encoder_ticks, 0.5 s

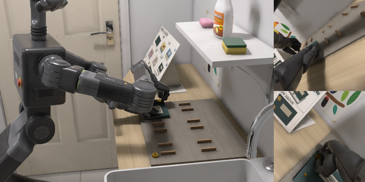R joints 78 34 -83 104 39 -79 74, 543 -103 804, -1 0 -100, 100 -2 -1, 9, tips 16 30 107, 18 63 108, 7 45 63, -10 41 57, -21 41 52. L joints 65 -7 -94 100 9 -97 89, 383 -178 769, 22 -4 -98, -95 20 -22, 30, tips 56 -104 74, 26 -144 97, 4 -153 102, -18 -145 97, -40 -123 85. Torso joints 216. Base. Camera -217 -1505 1560, 38 83 -40, 90 -43 -3
2936,2434,1108,3230,2495,1152,2886,9,16,30,107,18,63,108,7,45,63,-10,41,57,-21,41,52,2786,1964,974,3184,2149,942,3064,30,56,-104,74,26,-144,97,4,-153,102,-18,-145,97,-40,-123,85,216,0,0,2048

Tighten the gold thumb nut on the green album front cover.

2927,2350,1120,3187,2457,957,3111,0,20,52,95,23,41,94,7,45,63,-10,43,55,-21,41,51,2780,1966,988,3171,2186,953,3049,15,56,-103,74,26,-144,97,5,-129,122,-18,-145,97,-40,-122,86,215,0,0,2048
